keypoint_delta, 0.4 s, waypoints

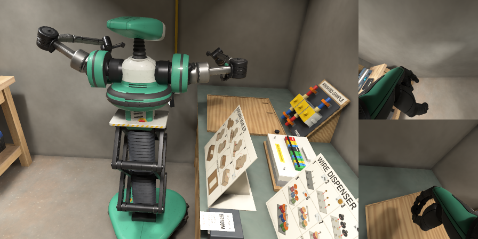R 328 645 1736, 1 100 0, 81 -1 58, 17, tips 14 32 123, 24 66 125, 6 63 124, -10 43 56, -22 41 51. L -453 576 1671, 1 100 1, 52 0 -86, 38, tips 15 -10 124, 16 -83 126, 7 -44 74, -10 -41 66, -21 -39 59. Base. Camera 826, 1 49 87, 100 -3 0

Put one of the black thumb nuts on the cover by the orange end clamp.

R530501452523499501475499502t501512497i499492498m500497499r500500500l500500500 L500500500502500496497500504t499500500i500499500m500500500r500500500l501500500 B500500500
